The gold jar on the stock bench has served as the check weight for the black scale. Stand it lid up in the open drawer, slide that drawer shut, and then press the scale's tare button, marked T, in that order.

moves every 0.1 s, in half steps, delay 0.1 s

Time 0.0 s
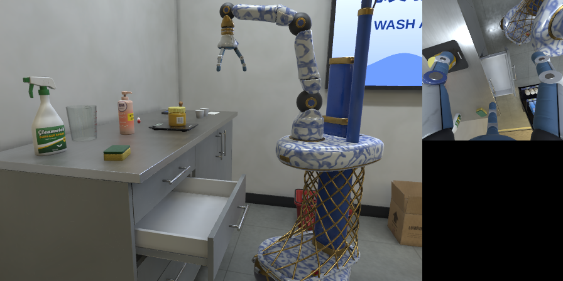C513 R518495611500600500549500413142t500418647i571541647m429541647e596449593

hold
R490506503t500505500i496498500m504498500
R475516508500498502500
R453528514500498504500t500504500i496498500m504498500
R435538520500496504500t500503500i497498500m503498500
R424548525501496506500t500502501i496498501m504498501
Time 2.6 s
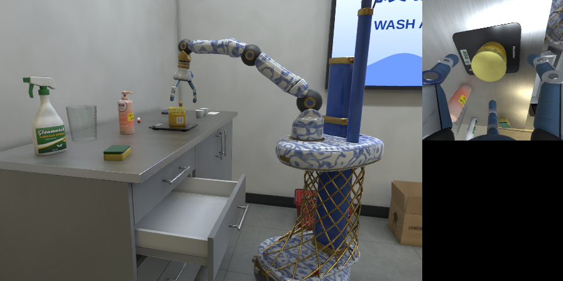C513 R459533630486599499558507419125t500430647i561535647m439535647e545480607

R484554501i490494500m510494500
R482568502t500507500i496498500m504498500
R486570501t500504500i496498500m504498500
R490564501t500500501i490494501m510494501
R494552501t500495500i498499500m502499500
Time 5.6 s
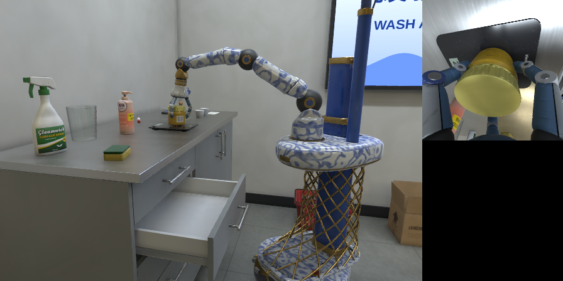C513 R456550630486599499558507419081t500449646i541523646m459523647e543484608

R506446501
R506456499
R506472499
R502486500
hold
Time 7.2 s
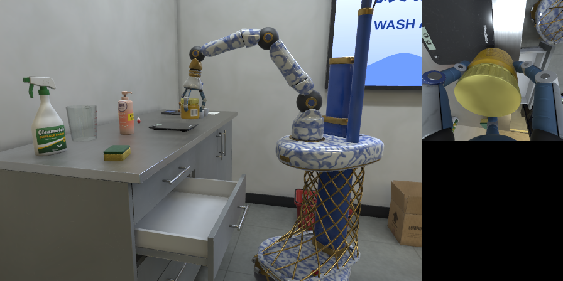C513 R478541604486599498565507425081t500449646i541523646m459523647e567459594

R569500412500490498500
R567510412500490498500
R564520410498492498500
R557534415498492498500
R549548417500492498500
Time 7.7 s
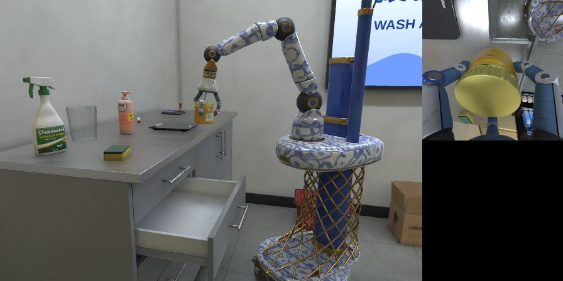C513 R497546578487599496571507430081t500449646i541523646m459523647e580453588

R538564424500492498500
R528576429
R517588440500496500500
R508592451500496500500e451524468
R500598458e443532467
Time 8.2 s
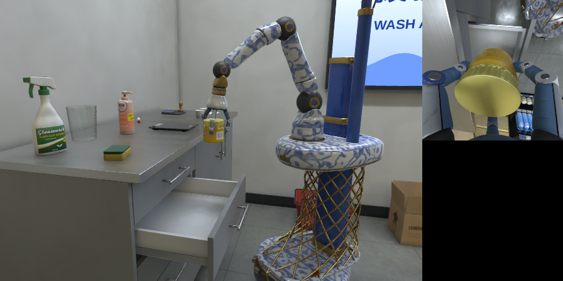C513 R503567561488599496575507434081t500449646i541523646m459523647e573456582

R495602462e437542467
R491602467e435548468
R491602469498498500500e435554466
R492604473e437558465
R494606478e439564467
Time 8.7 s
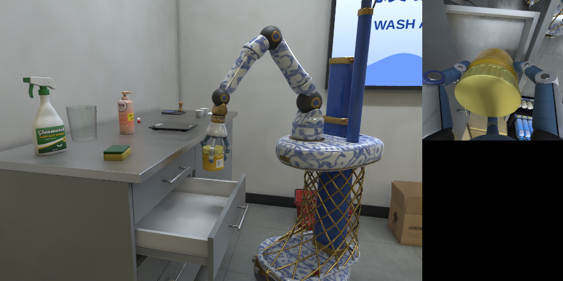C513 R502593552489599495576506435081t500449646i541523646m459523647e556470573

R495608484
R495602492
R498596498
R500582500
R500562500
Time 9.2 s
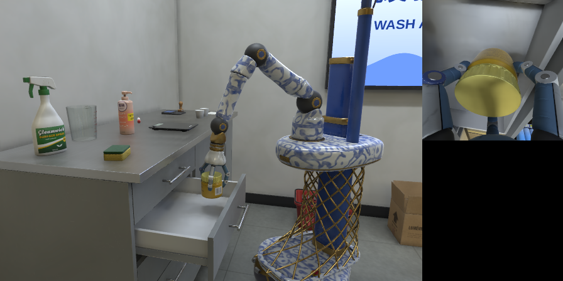C513 R501622549489599495576506435081t500449646i541523646m459523647e542488566

R500540502
R500526502
R500520502
hold
Ri460480484m540479484
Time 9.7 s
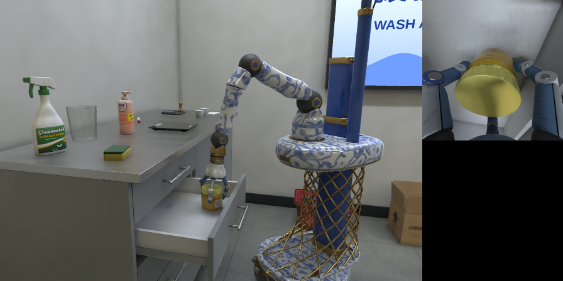C513 R501630549488599495576506435081t500449646i541523646m459523647e539494565

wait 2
R500500500t500515498i479489495m521488495
R500498500t500499500i500500501m500500501
R500496502i501500500m499500500
R500494502t500499500i501500500m499500500
R500494500t500499500i501501500m499501500
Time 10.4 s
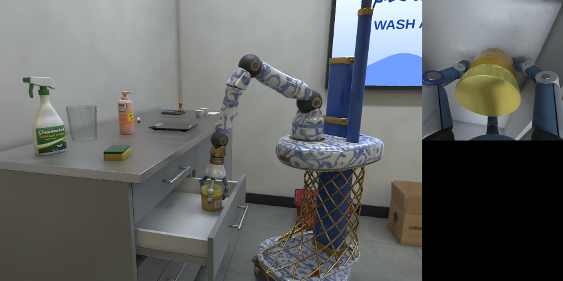C513 R501629549488599495576506435086t500447646i543525647m456525647e539493565

R500490500t500498500i501501500m499501500
R500474500t500492500i508505500m492505500
R500454500t500488500i511507499m489506499
R502430500t500493500
R506414495i505503500
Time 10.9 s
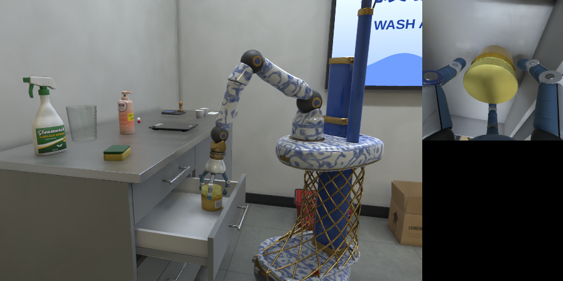C513 R501618549488599495576506435109t500436646i553531646m446531646e543486567

R520412478500504504500m498501500
R536422457501510508500
R557452437501516512500
R570478424499518514500
R577492415499520516500
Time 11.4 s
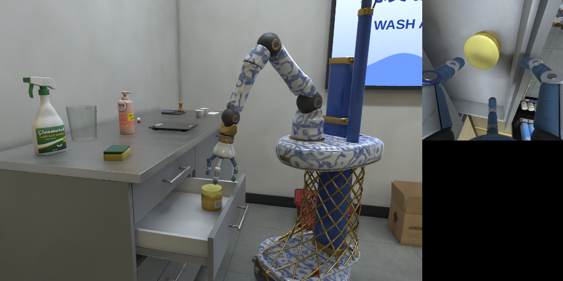C513 R511604537479598496568512428110t500437646i554532647m445531646e561472556

R577496415499520516500
R575496415499520516500
R575500417501520516500
R571514417502524518500
R561530420500526522500e646572399
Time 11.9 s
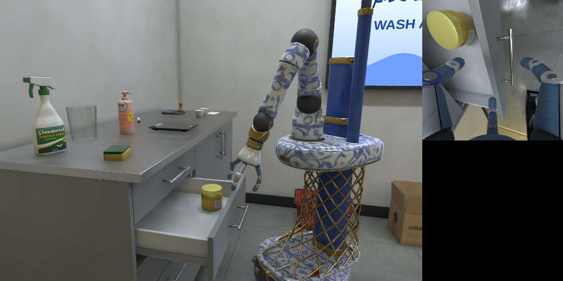C513 R531605514463593503547522415110t500437646i554532647m445531646e591476530

R544552430498528524500
R527568445500528524500
R509578465500526522500
R498576478500522520500
R495562486499516516500
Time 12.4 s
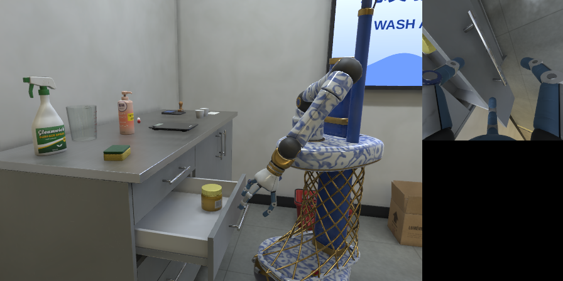C513 R535621504448584513523528407110t500437646i554532647m445531646e618506510

R495544490499510510500
R498522496
R500508500498502502500
hold
R500500500500500500500
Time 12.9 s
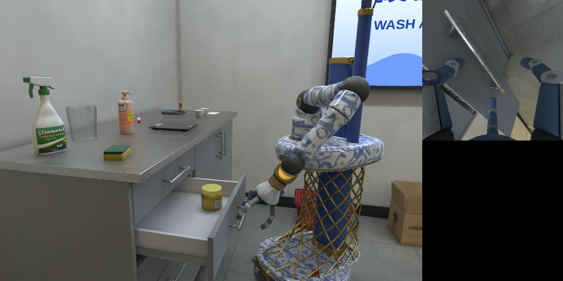C513 R534627502444582515516528405110t500437646i554532647m445531646e622515508

hold
R496498502
R482498506
R467500509
R453500512
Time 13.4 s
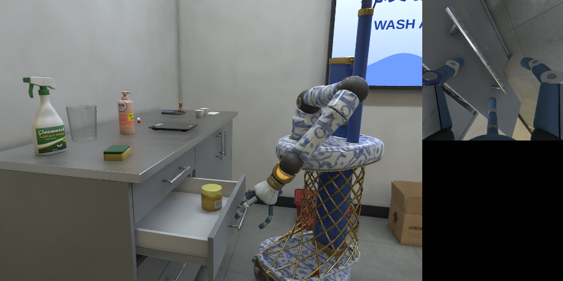C513 R530627504445582515516529406110t500437646i554532647m445531646e618515508

R443498515
R428498520
R408500524
R398500527
R400498527
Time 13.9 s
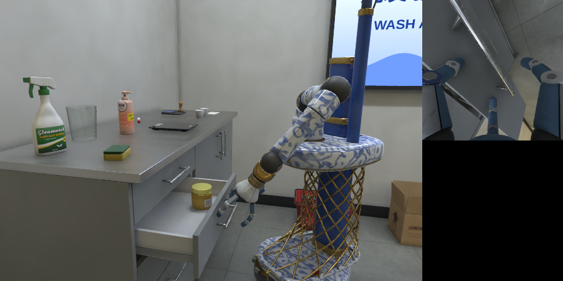C513 R509627509445582516516529406109t500438646i554532647m446532647e600515508

R398498527
R398498529
R398498529t500498501m498499500
R400498527
R408500524
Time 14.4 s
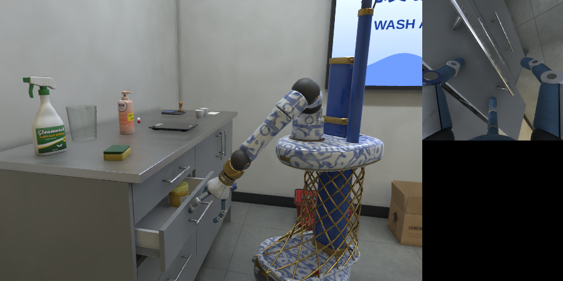C513 R486627516445582516516529406109t500438647i554532647m446531647e577517514

R416500523
R433500520
R449498515t500498499
R465500509
R473500508
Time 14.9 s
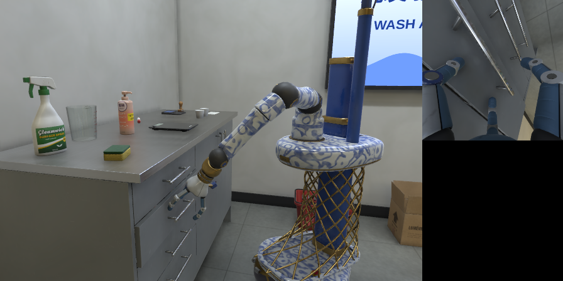C513 R470627520445582516516529406111t500436647i554532647m445531647e564521520

R484500505t500501500m500501500
Rm501501500
hold
Rt500501500
R504496500t500503500i498499500m502499500
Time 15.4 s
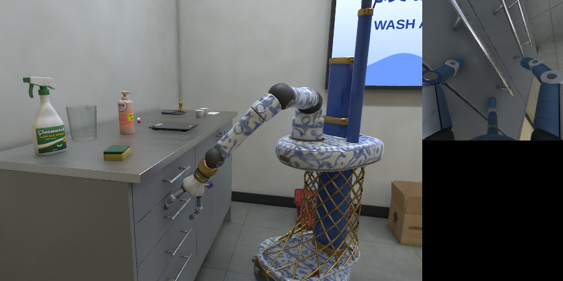C513 R468627521445582515516529406110t500437647i554532647m446532647e563521521

R518488496t500505500i497498500m504497500
R538474495i497498500m504497500
R558456495t500503500i496498500m504497500
R568438496498500500500t500502500i496498500m505498500
R564422500498498498500t500502500i496498500m505498500e560416495
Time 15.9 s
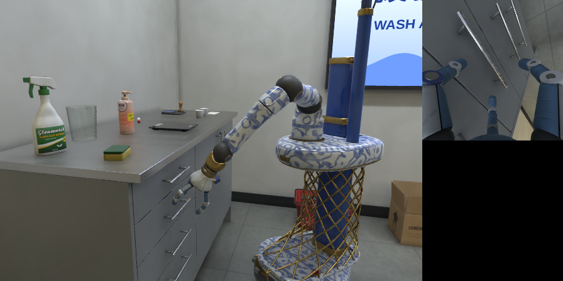C513 R481616520444582514517528405098t500442647i549529647m452528647e572510518

R555408507t500502500i496497500m505498500e555408509
R537396515498500498500t500503500i496497500m504497500e542402526
R522392522498500498500t500503500i496497500m504497500e532404539
R508390525498500498500t500503500i496498500m504497500e524410546
R502390528498498498500t500503500i496498500m504497500e523416552
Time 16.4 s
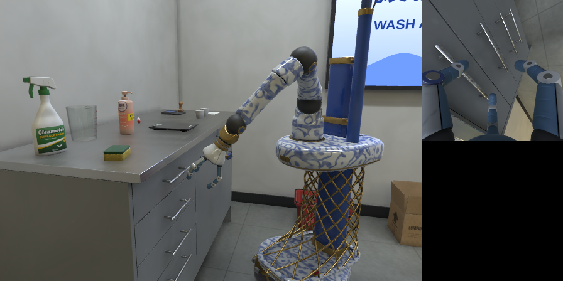C513 R488592524445583511518525405087t500446647i544525647m457524647e582485526

R499390532498498496500t500504500i496498500m504498500e523422556
R497392536t500505500i496497500m504498500e520428563
R490394545498500498500t500505500i496497500m504498500e514432567
R481402556496500498500t500505500i496497500m504498500e506440572
R472414567496498498500t500505500i495498500m504498500
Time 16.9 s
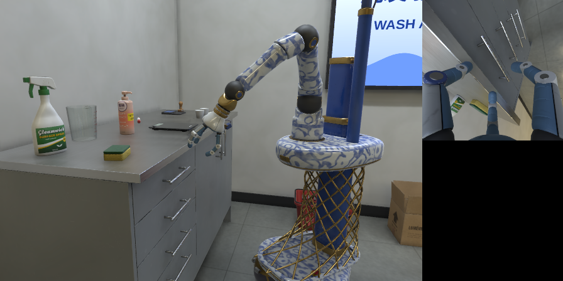C513 R486564534447584508520522404073t500453647i538522647m463521647e586466543

R464424575496498498500t500505500i495498500m504498500
R457440584t500505500i495498500m504497500
R450456593498498498500t500505500i495497500m504497500
R444472595496498498500t500505500i495497500m504497500
R442484597t500505500i495497500m504498500
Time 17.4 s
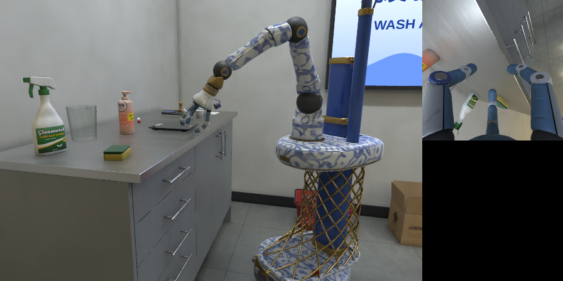C513 R473550559448585504522518404057t500462647i530518647m469517647e579459562

R440492596498498500500t500505500i495497500m505498500
R440498596498498500500t500505500i495497500m504498500e448512545
R440500596496500500500t500505500i495497500m504498500e448516545
R442500595496500500500t500505500i495497500m504497500e446520547
R440498600496498500500t500505500i495497500m504497500e444524551
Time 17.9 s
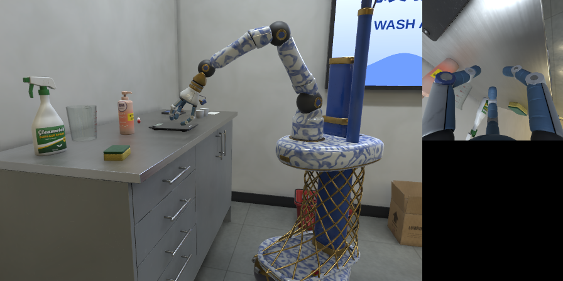C513 R458549584449586501524515404041t500470647i523514647m475514647e565462574

R440500598t500505500i495497500m504498500e446530553
R440500596498498500500t500505500i495497500m504498500e444536553
R440500596496500498500t500505500i495497500m504498500
R442500595t500505500i495497500m504498500
R442500595498498500500t500505500i495497500m504498500
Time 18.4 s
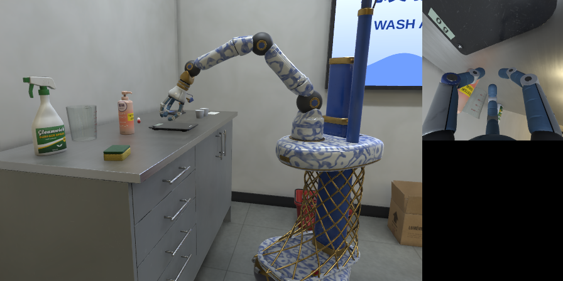C513 R444549607450587498525512404027t500477647i516510647m481511647e551472588

R445500587498498500500t500505500i495497500m504497500
R453500576t500505500i495497500m504497500
R465500555498500502500t500505500i495497499m505497500
R477498536t500505500i495497499m505498500
R489498517t500505500i495497500m505498500
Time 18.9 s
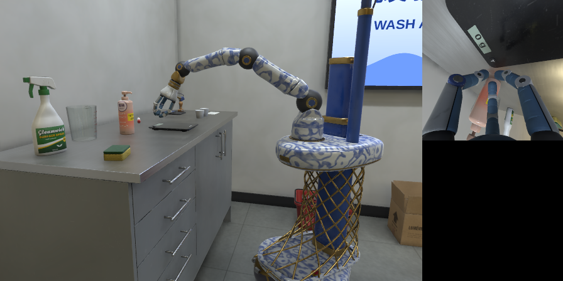C513 R433550625450587496526511404010t500486647i508505647m488507647e540486600

Rt500505500i496497500m505497500
R500498500t500505500i496497500m505497500
Rt500505500m505497500
R498502500t500505500m505497500
R488514497t500502500i497499499m503499499
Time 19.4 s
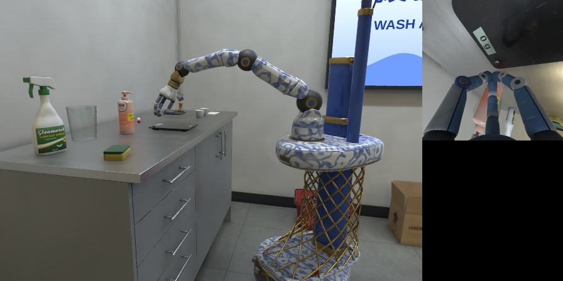C513 R432550625450586496526511404000t500492648i506503648m493504648e540486601

R478528496t500505497i493496496m507496496
R472544498t500505497
R472548498
R480542500
R492530499
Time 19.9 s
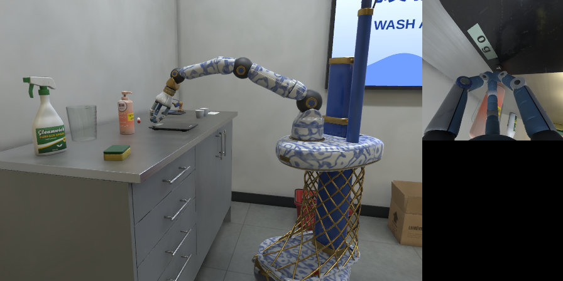C513 R426560624450587496526511404000t500492647i506503648m493504647e535496602

R500522500
R500516500
R500510500
Rt500504498i495497497
Rm506497497
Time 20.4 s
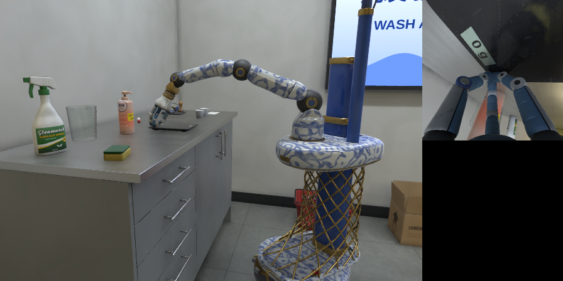C513 R426562624450586496526511404000t500491647i504503646m492503648e534497602

hold
R500504500t500503498i497497498m505498497
R504486502t500494500i505503500m497502499
R510462501t500480500i521512501m482511500
R530436499t500471500i528516501m472517500
R554422497t500474499i526515500m475515500e543418482
R572418496t500485499e560406477
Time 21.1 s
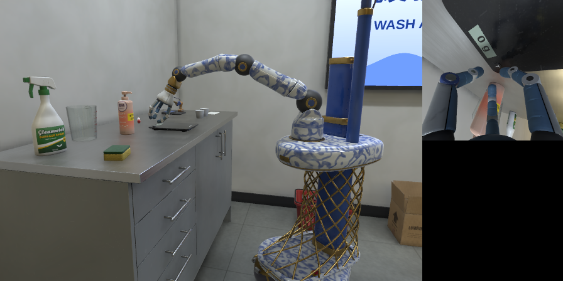C513 R432551624450586496526511404054t500464647i529516647m469517647e540486600

R582422495m494504499e571406480
R582428497e571418484
R574436496
R556454495t500501500m501500500
R538468499
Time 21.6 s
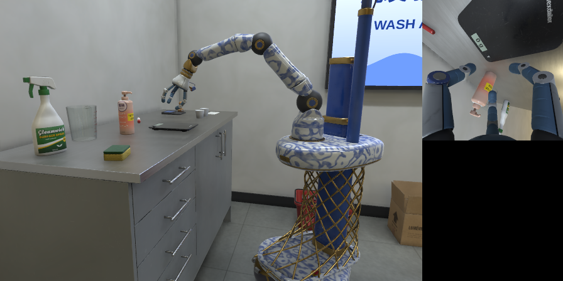C513 R451534623449586496525511404068t500458646i536521647m464521647e558466596

R518484500i499500500
R506494499
hold
hold
hold
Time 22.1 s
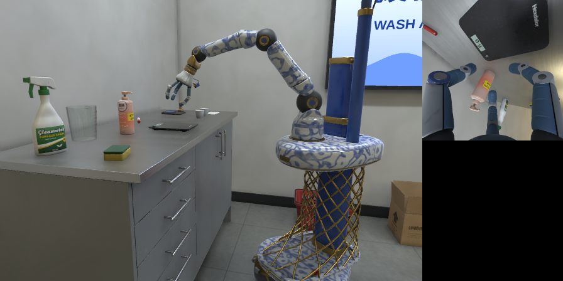C513 R454532623450586496526511404067t500459646i536521647m464520647e560465596

hold
hold
hold
hold
hold
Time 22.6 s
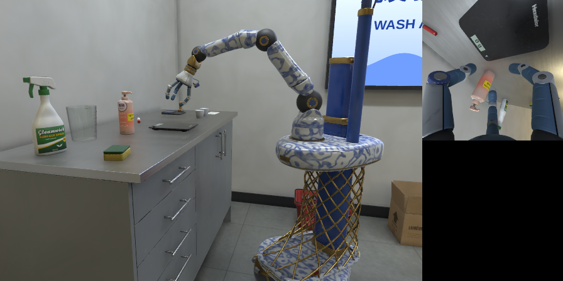C513 R453532623450586496526511404067t500459646i536521647m464520647e560465596

hold
hold
hold
hold
hold
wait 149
done
